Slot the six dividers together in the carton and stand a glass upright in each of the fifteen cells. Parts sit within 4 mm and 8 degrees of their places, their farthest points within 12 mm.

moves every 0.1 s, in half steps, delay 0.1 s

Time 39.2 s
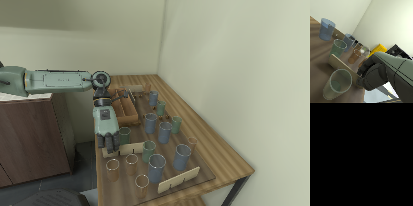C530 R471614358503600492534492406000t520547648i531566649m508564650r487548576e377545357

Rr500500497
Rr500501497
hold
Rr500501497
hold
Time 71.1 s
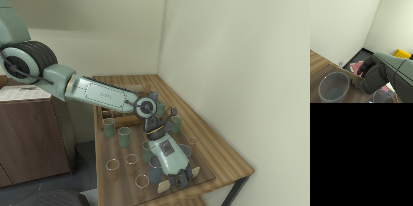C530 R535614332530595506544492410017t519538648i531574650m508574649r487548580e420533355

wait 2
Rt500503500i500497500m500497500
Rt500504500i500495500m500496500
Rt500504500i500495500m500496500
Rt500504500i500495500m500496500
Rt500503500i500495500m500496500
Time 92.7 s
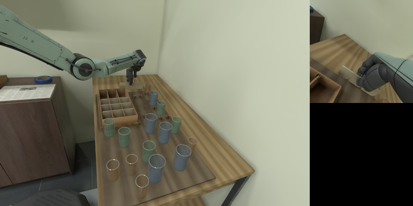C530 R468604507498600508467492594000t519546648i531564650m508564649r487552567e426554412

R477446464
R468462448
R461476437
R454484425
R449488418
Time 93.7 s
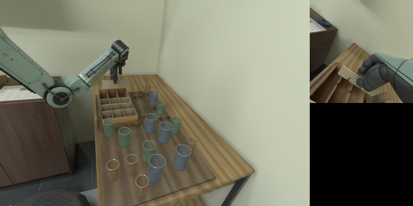C530 R446593472498600508468492594000t519546648i531564650m508564649r487552567e407578388

R488516479
R495512490
R498508498
R500504500
R500504500
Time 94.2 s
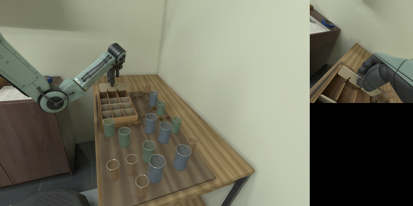C530 R444595469498600508467492594000t519546648i531564650m508564649r487552567e405580386

hold
R500502500
hold
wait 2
R498506500500498500500
R498514500500496502500
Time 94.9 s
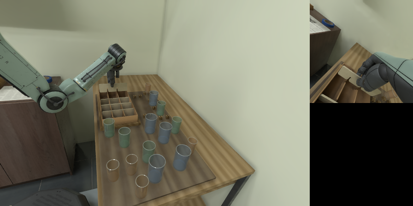C530 R444596469498600508467492594000t519546648i531564650m508564649r487552567e405580385

R498518500
R500518500
R500516498
R500514498
R500510500
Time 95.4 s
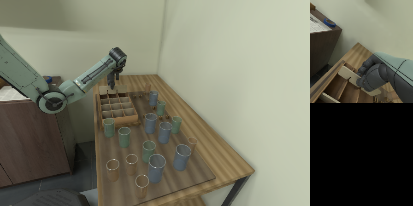C530 R444600469496600507466492594000t519546648i531564650m508564649r487552567e404581384

hold
R498504500
hold
hold
hold
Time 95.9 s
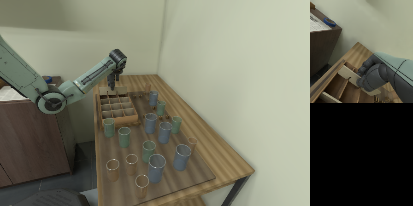C530 R444602469496600508466492594000t519546648i531564650m508564649r487552567e404581384

R498502498502500498500t501514495i498493497m500493497
R496504498502500496500i498492497
R496510498502500494500
R496516498
R496524498500500498500
R494532498
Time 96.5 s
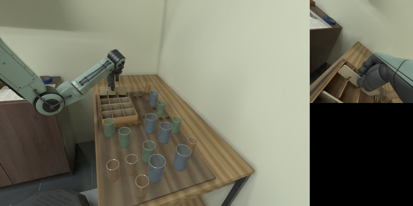C530 R444603469500600509466491594000t518546648i530564650m508564650r487552567e402582383

R496536500
R498536500
R500534500
R498530500
R498524498
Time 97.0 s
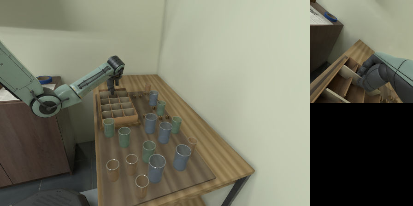C530 R444611469500600509466492594000t519546648i530564650m508564650r487552567e400583381

R498516498
hold
hold
R500508500500502500500t501507498i499496499m500496499
Rt500499500i500499500m500499500
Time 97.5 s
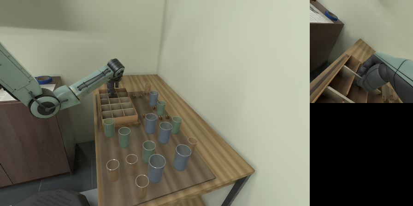C530 R444613469500600509466491594000t518546648i530564650m508564650r487552567e399584380

R500506500498504500500i500501500m500501500
R500506500
R500504500500502500500t500500499i500501500m500501500
R500498500500502500500t500499500i500502500m500501500
R500488500t500495500i500505500m500505500r500500501
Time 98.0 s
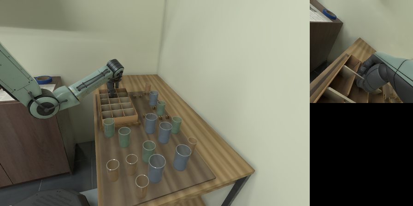C530 R444614469501600509468492594003t518544648i531565650m509566650r487552567e399584380

R500476500t501490501i500510500m500511500r500498505
R500456502t501488501i500512500m500513500r500498506
R504440506500504500500t501488501i500513500m500512500r500499506
R524440518500514500500t500489500i500512500m500511500r500499506
R547452536498522502500t500489500i500511500m500510500r500499506
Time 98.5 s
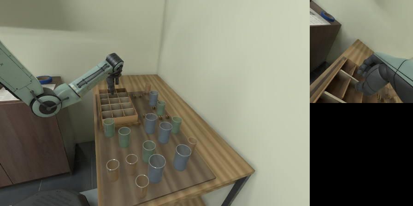C530 R445604470501600509471492595033t519529649i531581650m509582650r487550574e402582383

R564472551496530502500t500491500i500509500m500508500r500499504
R573490558496536500500t500496500r500499502
R577500562498538500500
R577502562498538500500r500500501
R577504560498538498500
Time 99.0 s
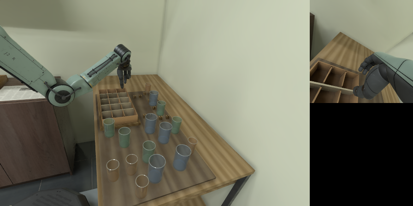C530 R463599485501600505502495600052t519520649i531592650m509591650r487548579e412573396

R579504562498540498500
R579504562498540500500
R577502562500538500500
R573502558500536498500
R568504553500534498500
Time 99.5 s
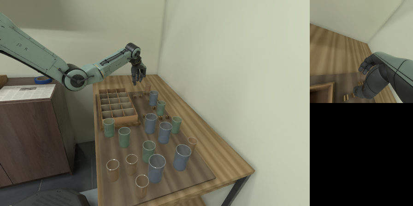C530 R485599501500600501537499593052t519520649i531592650m509591650r487549580e422559410

R560506545500530498500
R551508538500524498500
R541510531500520498500
R528512524500514498500
R517512515500508498500
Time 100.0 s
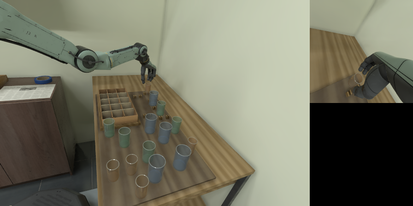C530 R499601512500600500558500581052t519520649i531592650m509591650r487549580e429542420

R509510507
R502506502502502500500
hold
hold
hold
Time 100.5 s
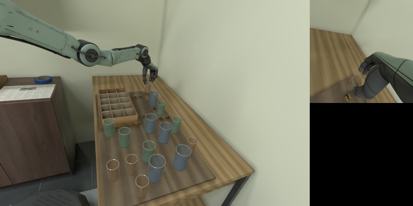C530 R500603513500600500560500580052t519520649i531592650m509591650r487549580e430541421

R500514500t501504500i500497500m500496500
R500528500t501505500i500495500m500495500
R500528500t500505500i500495500m500495500
R500518500t500504500i500495500m500495500
R500510500t500504500i500495500m500495500
